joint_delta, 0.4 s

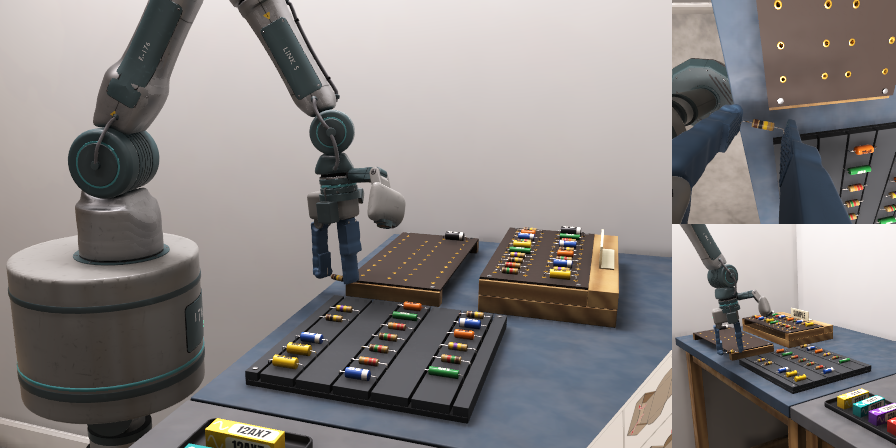R joints 13 21 129 -9 23 129, 449 -115 27, 10 -9 -99, 72 -68 13, 51. Torso joints 161. Camera 392 -1283 394, 3 97 -23, 100 -3 -1

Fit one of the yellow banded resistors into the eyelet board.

R563491455567544248495
